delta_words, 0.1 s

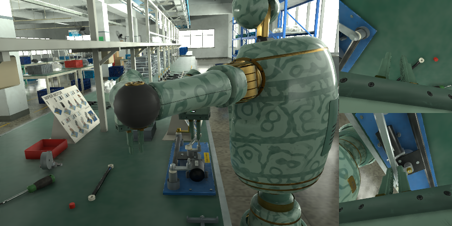R 86 339 963, 4 100 6, -96 2 30, 11. L -120 319 802, 0 100 0, -92 0 -39, 20. Base. Camera 500, -1 25 97, 100 4 0

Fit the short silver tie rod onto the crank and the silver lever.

R left 1 down 2 tipaway 3 cw 1 tipright 1 close 11 L right 0 B500500500
